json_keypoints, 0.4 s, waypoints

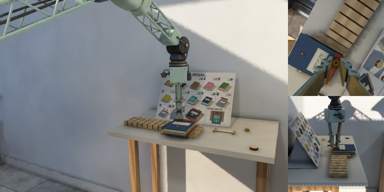R 1002 -266 83, 0 0 -100, 93 38 0, 21. Base. Camera -139 -732 423, 85 50 -19, 50 -87 -4
{"arm": {"points": [1002.6, -266.2, 203.1, 983.3, -274.2, 83.2, 1021.6, -258.5, 83.1]}, "base": [0.0, 0.0, 0.000]}

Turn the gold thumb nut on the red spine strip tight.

{"arm": {"points": [1002.9, -266.4, 203.0, 992.3, -268.0, 83.0, 1013.1, -265.0, 83.0]}, "base": [-0.1, 0.0, 0.000]}
